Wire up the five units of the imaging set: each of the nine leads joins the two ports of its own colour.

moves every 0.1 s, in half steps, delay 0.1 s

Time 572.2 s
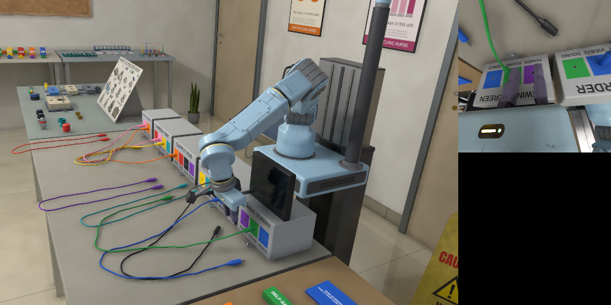C522 R506640490522597513448500586025e553549522

R420500569500494500500
R418500567500494500500
R416502569500494500500
R416502569
R418500569502496500500
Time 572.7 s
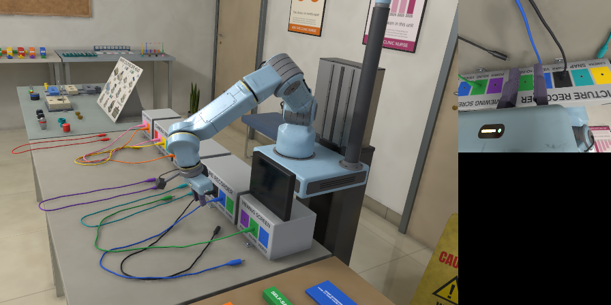C522 R484641510522597514444501583025e536548528

R420500569502494502500
R421502564500494502500
R425504562
R436506552500498500500
R453506540
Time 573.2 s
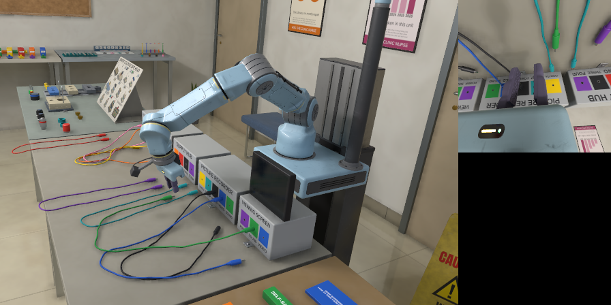C522 R463641528521597515441500581025e520552535

R467506528
R480504517
R493502507
hold
hold
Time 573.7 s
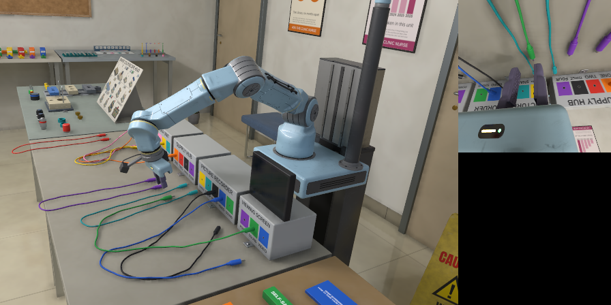C522 R456642533521597515441500581025e516553538

hold
hold
R502506502
R504516503
R511530507500502500500
R515540510500504500500
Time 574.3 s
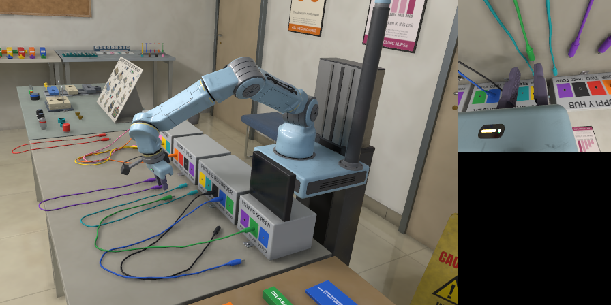C522 R458647534521597515442500581025e516555537

R515544508
R511544507
R507534505
R504524501
R502512500
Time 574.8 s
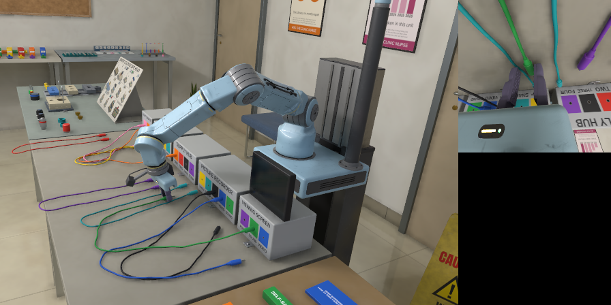C522 R460656536521597515442500582024e516559535

R500506500
R500506500500500500476
R500506500
hold
hold
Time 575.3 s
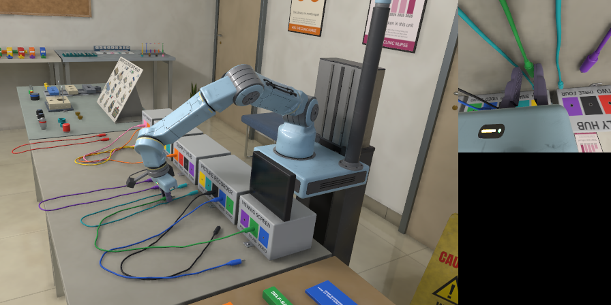C522 R460656535521597514442501582013e516559535

hold
hold
hold
hold
hold
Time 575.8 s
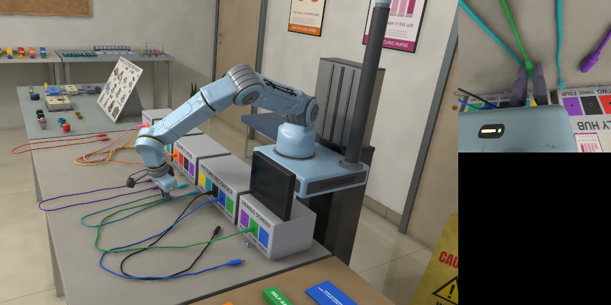C522 R460656535521597514442501582011e516559535

R499504504
R499496504
R499484504
R500460502
R502440498500502500500
